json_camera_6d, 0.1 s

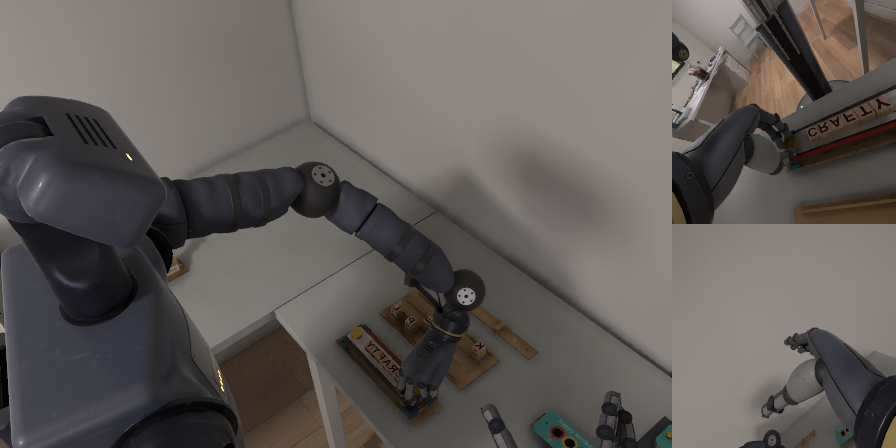R 214 186 617, 9 -70 70, 95 -16 -28, 96, tips 15 -12 123, 21 106 124, 4 106 125, -13 107 122, -28 104 102. L 152 308 1148, 8 76 64, 71 -50 50, 11, tips 18 -34 123, 24 -65 126, 5 -53 122, -10 -40 57, -21 -40 52. Camera 1878, -12 -73 -67
{"right": {"position": [0.214, 0.186, 0.617], "rotation": [-0.310, -0.691, -0.653, 0.947, -0.163, -0.277], "gripper": 0.096, "thumb": [0.015, -0.012, 0.123], "index": [0.021, 0.106, 0.124], "middle": [0.004, 0.106, 0.125], "ring": [-0.013, 0.107, 0.122], "little": [-0.028, 0.104, 0.102]}, "left": {"position": [0.152, 0.308, 1.148], "rotation": [-0.700, -0.413, 0.582, 0.709, -0.498, 0.500], "gripper": 0.011, "thumb": [0.018, -0.034, 0.123], "index": [0.024, -0.065, 0.126], "middle": [0.005, -0.053, 0.122], "ring": [-0.010, -0.040, 0.057], "little": [-0.021, -0.040, 0.052]}}

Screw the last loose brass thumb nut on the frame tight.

{"right": {"position": [0.212, 0.185, 0.618], "rotation": [-0.311, -0.692, -0.652, 0.947, -0.164, -0.278], "gripper": 0.096, "thumb": [0.015, -0.012, 0.123], "index": [0.021, 0.106, 0.124], "middle": [0.004, 0.106, 0.125], "ring": [-0.013, 0.107, 0.122], "little": [-0.028, 0.104, 0.102]}, "left": {"position": [0.148, 0.307, 1.152], "rotation": [-0.503, -0.539, 0.676, 0.862, -0.372, 0.344], "gripper": 0.000, "thumb": [0.018, -0.059, 0.112], "index": [0.021, -0.045, 0.118], "middle": [0.005, -0.051, 0.121], "ring": [-0.011, -0.041, 0.056], "little": [-0.021, -0.040, 0.051]}}
